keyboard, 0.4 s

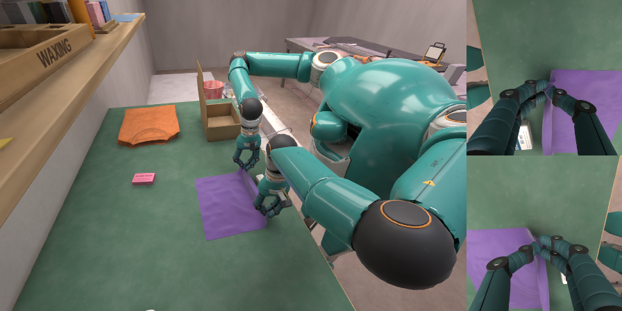R 60 536 623, -1 100 -1, 97 1 24, 0, tips 0 -13 144, 12 0 145, -12 -2 145. L 116 536 411, -2 100 -1, -97 -2 -23, 0, tips 0 10 146, 12 -2 147, -12 -3 147. Base. Camera 585, 1 62 79, 100 -1 0

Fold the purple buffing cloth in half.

R> a55 r34 s14 k3 j10 L> a52 r34 s14 k3 j10
